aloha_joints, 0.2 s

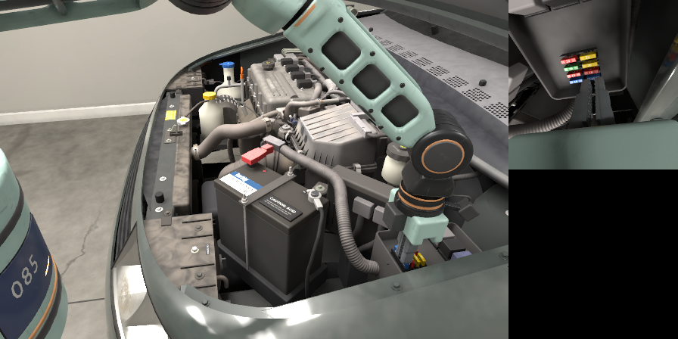R joints -17 79 -29 62 -140 -48 -18, 715 33 772, 0 0 -100, 0 -100 0, 6. Torso joints 225. Camera 413 -361 1240, 11 84 -53, 99 -15 -2
[-0.298, 1.382, -0.505, 1.085, -2.440, -0.832, -0.322, 0.07, 0.225]

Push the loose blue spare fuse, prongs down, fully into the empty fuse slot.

[-0.322, 1.289, -0.521, 1.177, -2.446, -0.847, -0.342, 0.47, 0.225]
